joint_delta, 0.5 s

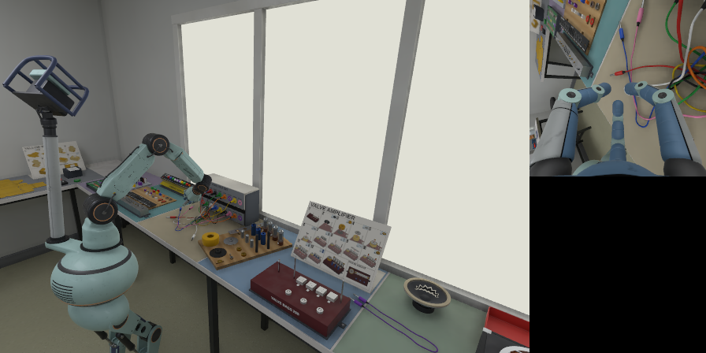R joints 27 36 99 -120 -64 -136, 511 -65 147, 27 70 -66, -26 -61 -75, 24, tips 0 -20 146, 17 10 146, -17 10 147. Torso joints 284. Base. Camera -872 -1080 857, 89 33 -31, 35 -94 2

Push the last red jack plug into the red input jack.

R374673183252353477499t500500500i500500500m500500500 B500500500
